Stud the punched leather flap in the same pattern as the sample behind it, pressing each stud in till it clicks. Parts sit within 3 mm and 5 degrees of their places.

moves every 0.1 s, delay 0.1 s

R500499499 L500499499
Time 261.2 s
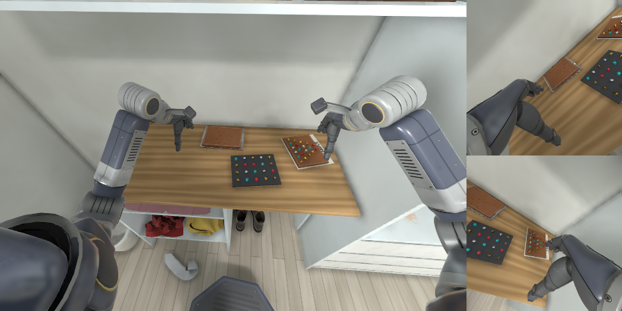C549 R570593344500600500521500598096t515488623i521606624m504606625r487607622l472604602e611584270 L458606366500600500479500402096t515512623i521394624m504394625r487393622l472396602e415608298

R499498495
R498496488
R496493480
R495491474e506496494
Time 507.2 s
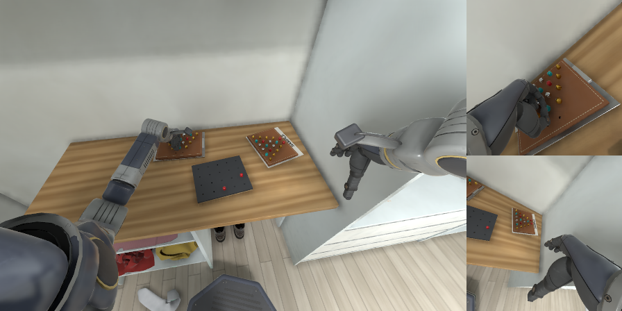C549 R562580308500600500519500598096t515488623i521606624m504606625r487607622l472604602e624557252 L437648395500600502505502400000t517460605i521450606m506456574r490460565l479461559e416612294

L499524495t506472477m500500497r500500497e501504495
L497528494i505526477m500500497r500500497l501499497
L496529495m500500497r500500497
Lm500500497r500500497l500500498
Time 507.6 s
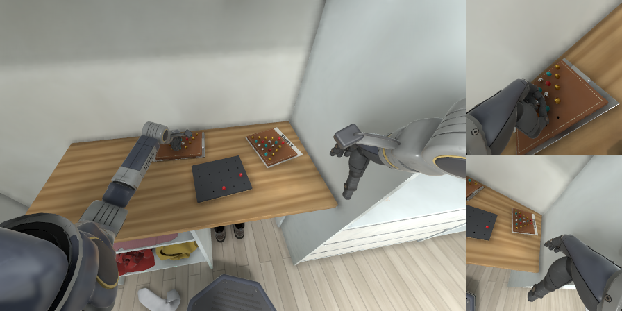C548 R562580308499600501519499598096t515488623i521606624m504606625r487607622l472604602e624557254 L437650396500600505505505400000t516458603i520448605m506456569r490460561l479460555e415613294

Lt507473479i506527478m500500497r500499497l500500498
Lm500500497l500500498
L497526496t507474480i506527479
L497517497t505481487i504520487m500500501r500500501l500500501
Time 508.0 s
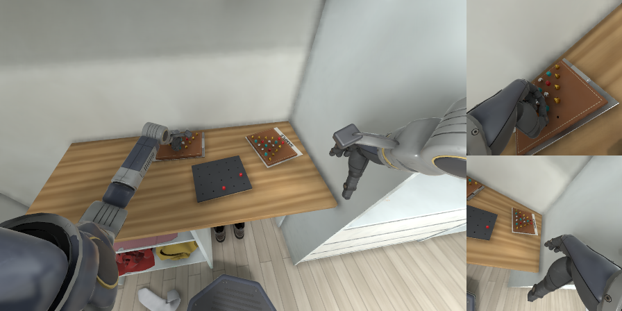C548 R561580308499600501519499598096t515488623i521606624m504606625r487607622l472604602e624557254 L437649396500600505505505400000t516457603i520448605m506456565r490459558l479460553e415613295

L498506499t503498499i500502498m500500506r500500504l500501503
L498498500t502512504i498488503m500501508r500501504l500501503
L499490499t502514505i498486503m500500506r500501507l500500506
L502482497m500500503l500499504
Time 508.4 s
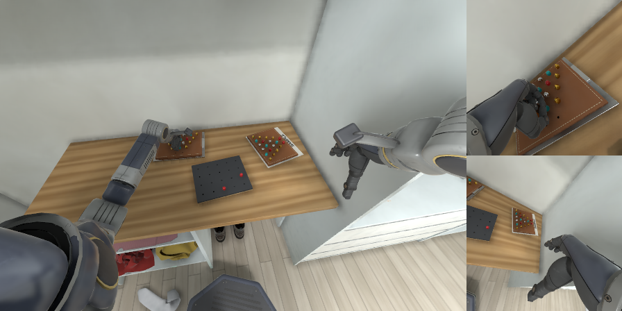C549 R562580308500600500519500598096t515488623i521606624m504606625r487607622l472604602e625557252 L437648394500600500506500400000t518463605i519442606m506457572r490460562l479461556e415611294

L505478493500501500500t500505500m500500502r500499503
L511477487500503500500r500499501l500500501
L518477481500505500500e495499497
L526480474500507500500
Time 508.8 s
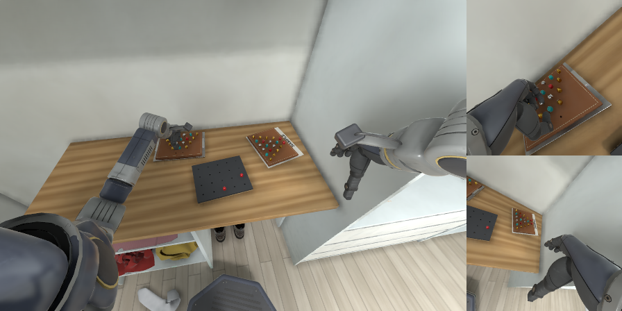C549 R562580307500600500519500598096t515488623i521606624m504606625r487607622l472604602e625557252 L440640392500600501503501400010t518471607i518435608m506457574r491460566l478460559e414611294

L532484468500509500500
L535488465499509500500
L536491464499509500500
L536495464500510500500e505509490
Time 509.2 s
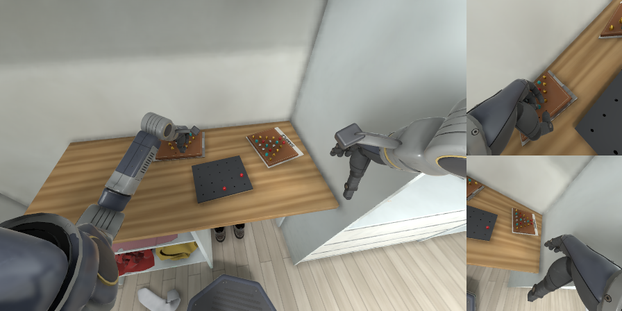C549 R562580307500600500519500598096t515488623i521606624m504606625r487607622l472604602e625557252 L455632376500600501490501401011t518471607i518435608m506457575r490459566l478461560e415615289

L536498463500510500500e505509490
L536501463499509499500e508510490
L536504464499510499500e510511490
L536507464500510500500e511511489
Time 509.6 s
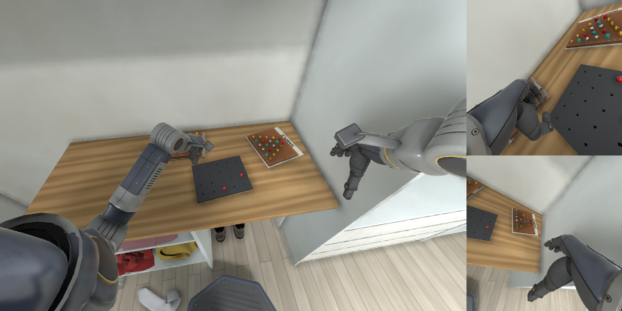C549 R562580307500600500519500598096t515488623i521606624m504606625r487607622l472604602e625557252 L469632362500600501477501403011t518471607i518435608m506457575r490459566l478461560e417619285

L535510465500509500500
L533513467499508500500
L529517470499508500500
L521520478500506500500
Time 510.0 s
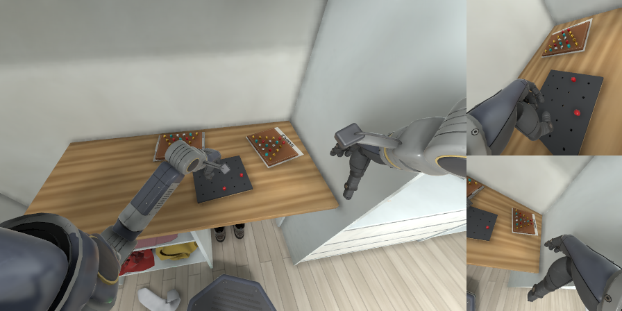C549 R562580307500600500519500598096t515488623i521606624m504606625r487607622l472604602e624557252 L486637345500600501462500408011t518471607i518435608m506457575r490459566l478461560e424626276

L514520485500504500500
L508517491e505505485
L502513496500501499500e502503489
L500507499
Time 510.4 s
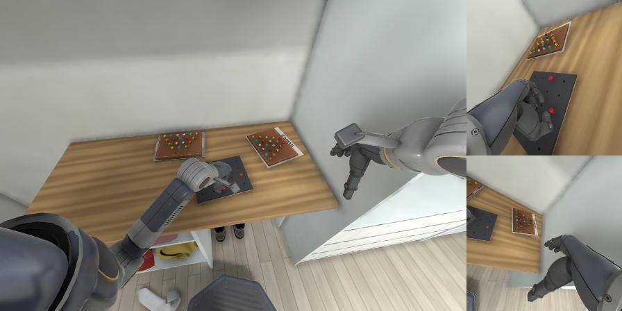C549 R562580308500600500519500598096t515488623i521606624m504606625r487607622l472604602e624557252 L491645339500600501457500410011t518471607i518435608m506457575r490459566l478461560e426629270

L499502499
hold
hold
hold
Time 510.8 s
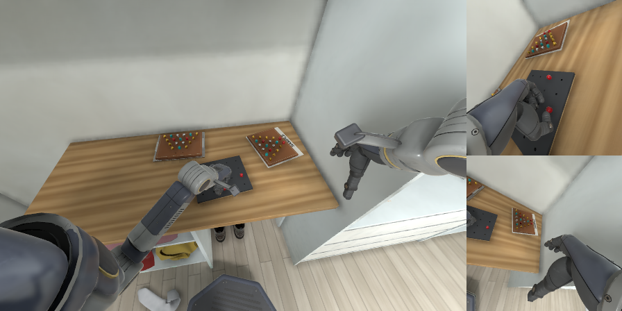C549 R562580308500600500519500598096t515488623i521606624m504606625r487607622l472604602e624557252 L491647339500600500457501410011t518471607i518435608m506457575r490459566l478461560e427629268

L499507500
L499515500t500496500i500504500
L499514499t500495500i500505500
L499508499i500505500
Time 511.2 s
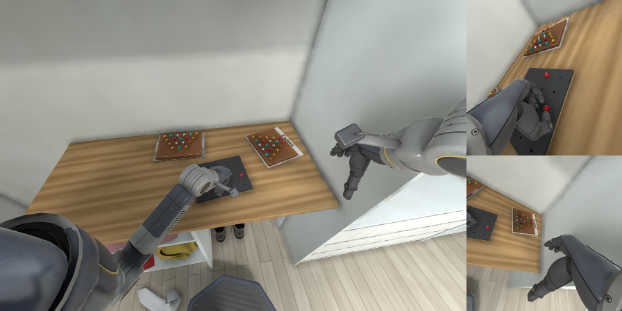C549 R562580308500600500519500598096t515488623i521606624m504606625r487607622l472604602e624557252 L491651339500600500457501410008t518469607i518437608m506457575r491459566l478461560e428630266

L499503499i501505500
Lt500499500i501505500
Lt500502500i500501500
Lt500498498i500503498m500500499r500500499l501500499
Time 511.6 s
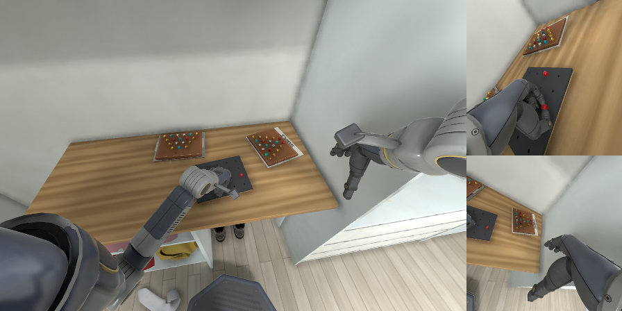C549 R562580308500600500519500598096t515488623i521606624m504606625r487607622l472604602e624557252 L491652339501600501457501410003t518467607i519442608m507457575r491459566l478461560e429631264

L499497499t501493496i501506496m500500497r500500497l501500497
L499491499t501490495i502508495
L498485501t501492496m500500497r499500497l501500497
L495480504500502500500t501490496i502510496m500500497r499500497
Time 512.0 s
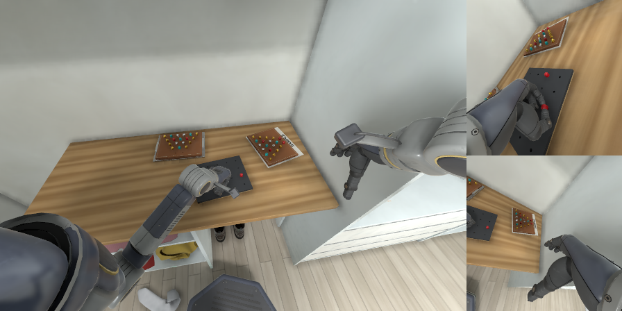C549 R562580308500600500519500598096t515488623i521606624m504606625r487607622l472604602e624557252 L491648339500600501457501410001t518466605i519442607m507457571r490460563l479461557e427630267

L488477511500504500500m500500497r500500497l500500498
L480475518500506500500m500500497r500500497l500500498
L472477526500509500500i500510494m500500497l500500498
L467481531500511500500m500500497r500499497l500499498e473477525
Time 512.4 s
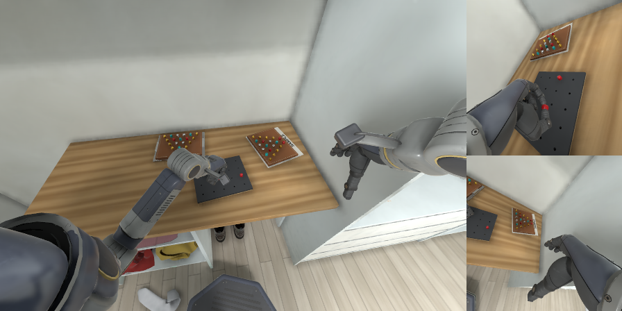C549 R562580308500600500519500598096t515488623i521606624m504606625r487607622l472604602e624557252 L485639346500600500450500413001t518466606i520443608m507457568r490460560l479461554e422626275

L463485534500512500500
L462489536500512500500m500500497r500499498l500499498
L462493536500512500500
L462497536500513500500
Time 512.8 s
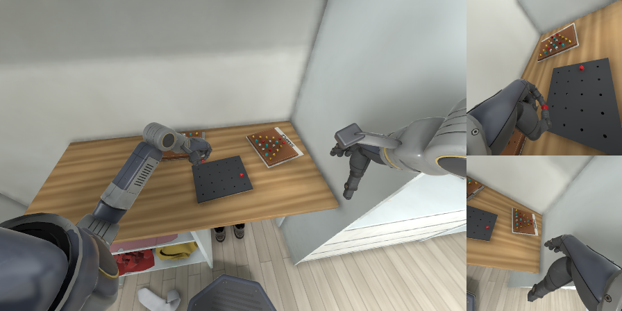C549 R562580307500600500519500598096t515488623i521606624m504606625r487607622l472604602e625557252 L469633362500600500435500424001t518466606i518443608m507457564r490459557l478459552e412615285

L462501536500513500500t502490495m500499499r500499499l500499499
L463505535501512500500
L465510533501512500500
L468515530500511500500
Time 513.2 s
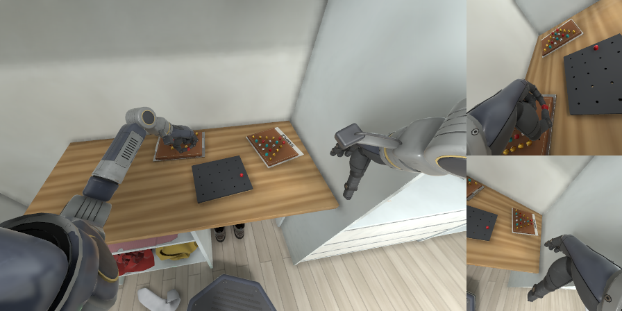C549 R562580307500600500519500598096t515488623i521606624m504606625r487607622l472604602e625557252 L451635380500600500420500440001t518466606i518443608m507456563r490458556l478458551e408604296

L475519523500508500500e504484518
L483521515501505501500
L491519507501503501500
L497514502
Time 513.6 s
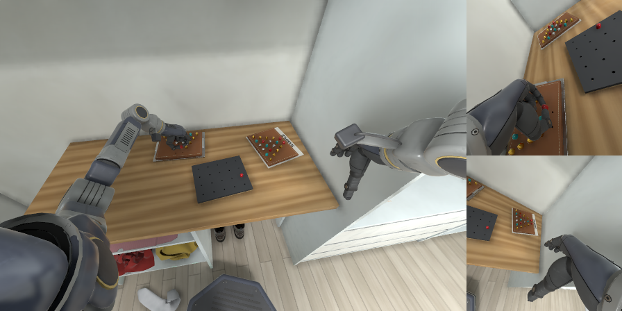C549 R562580307500600500519500598096t515488623i521606624m504606625r487607622l472604602e625557252 L443644388500600500415500448001t518466606i518443608m507456563r490458556l478458551e410600302

L499507499
hold
hold
hold
hold
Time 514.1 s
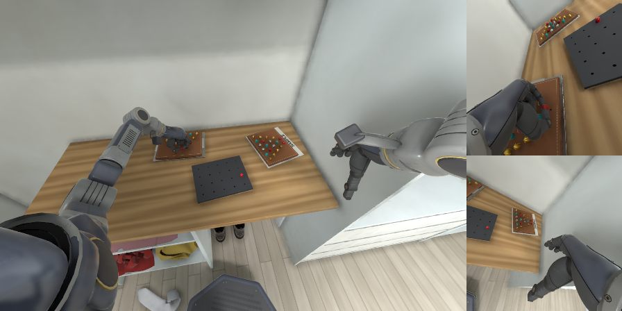C549 R562580307500600500519500598096t515488623i521606624m504606625r487607622l472604602e625557252 L443646388500600500415500448001t518466606i518443608m507456563r490458556l478458551e411600302

hold
hold
hold
L501499499
hold
hold
L500499499
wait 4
L500504499
L499508499
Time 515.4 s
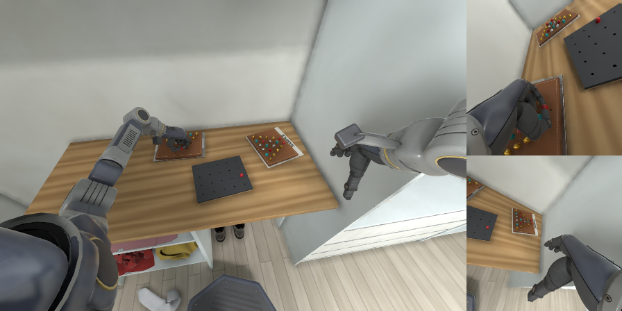C549 R562580307500600500519500598096t515488623i521606624m504606625r487607622l472604602e625557252 L443646389500600500415500448001t518466606i518443608m507456563r490458556l478458551e411600302

L500508499
L500505499
L500504499
L500503499
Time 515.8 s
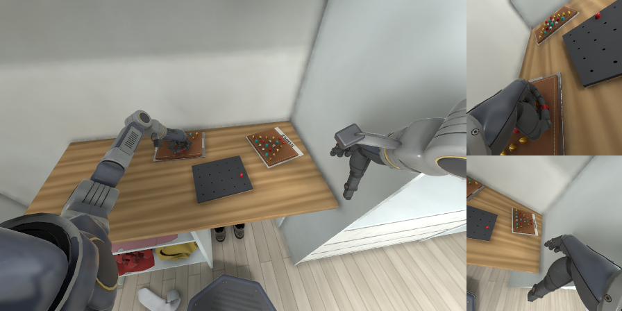C549 R562580307500600500519500598096t515488623i521606624m504606625r487607622l472604602e625557252 L443650389500600500415500448001t518466606i518443608m507456563r490458556l478458551e412601301

L500502499
hold
hold
hold
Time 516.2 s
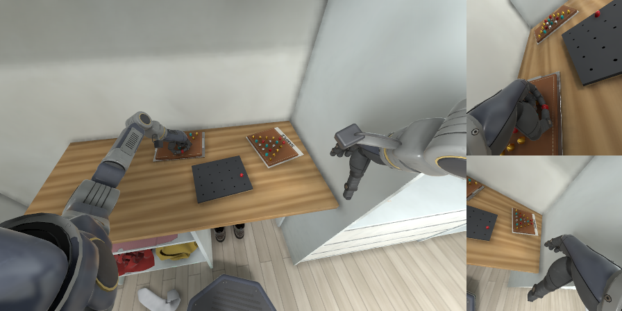C549 R562580307500600500519500598096t515488623i521606624m504606625r487607622l472604602e625557252 L443651389500600500415500448001t518466606i518443608m507456563r490458556l478458551e412602301

Lt500495498i501505497
Lt499500500i500501500
Lt500502500i500499500
Lt500503500i500497500
hold
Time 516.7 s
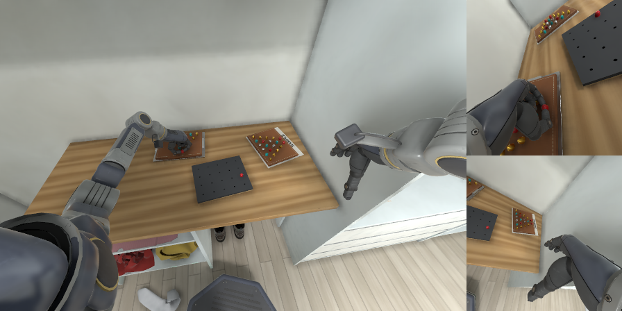C549 R562580307500600500519500598096t515488623i521606624m504606625r487607622l472604602e625557252 L443651389500600500415500448004t518467606i518442608m507456563r490458556l478458551e412602301

hold
L500497499t500499500i500498500m500501504r500501502l500501501
L500492499m500501507r500502506l501502505
L500490498t499495500i500505500m500500510r500502509l501502509
